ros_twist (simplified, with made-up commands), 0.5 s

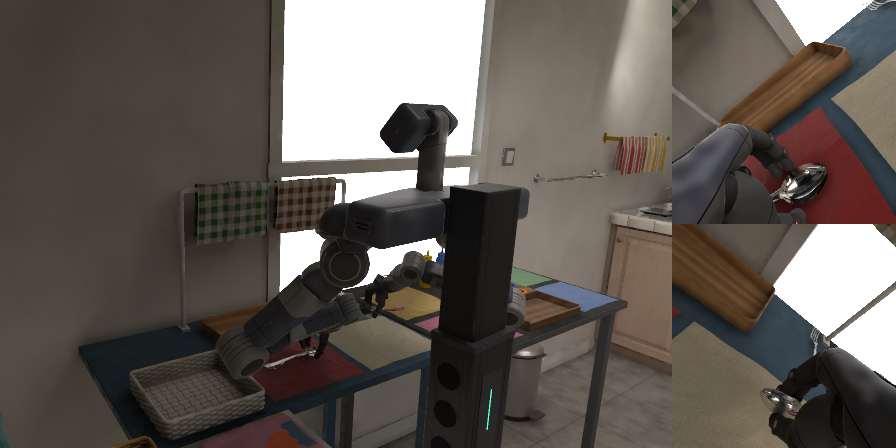R 366 -202 71, 13 -1 -99, 99 -9 13, 1, tips 16 39 123, 23 54 125, 6 57 124, -10 43 56, -22 42 50. L 358 55 29, 24 -2 -97, -97 6 -24, 39, tips 14 -19 124, 24 -73 125, 6 -74 125, -10 -41 64, -22 -40 58. Base. Camera -714 974 706, 72 -66 -22, -67 -74 4

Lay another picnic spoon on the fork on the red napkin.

right_twist: {linear: {x: 0.000, y: 0.000, z: 0.000}, angular: {x: 0.00, y: 0.00, z: 0.00}}
right_gripper: {position: 0.000}
right_thumb: {thumb_x: 0.001, thumb_y: 0.003, thumb_z: -0.001}
right_index: {index_x: 0.000, index_y: 0.000, index_z: 0.000}
right_middle: {middle_x: 0.000, middle_y: 0.001, middle_z: 0.002}
right_ring: {ring_x: 0.000, ring_y: 0.000, ring_z: 0.000}
right_little: {little_x: 0.000, little_y: 0.000, little_z: 0.000}
left_twist: {linear: {x: 0.000, y: 0.002, z: 0.020}, angular: {x: 0.00, y: 0.00, z: 0.00}}
left_gripper: {position: 0.039}
left_thumb: {thumb_x: 0.000, thumb_y: 0.000, thumb_z: 0.000}
left_index: {index_x: 0.000, index_y: 0.000, index_z: 0.000}
left_middle: {middle_x: 0.000, middle_y: 0.000, middle_z: 0.000}
left_ring: {ring_x: 0.000, ring_y: 0.002, ring_z: 0.003}
left_little: {little_x: 0.001, little_y: 0.002, little_z: 0.004}
cmd_vel: {linear: {x: 0.000, y: 0.000}, angular: {z: 0.000}}
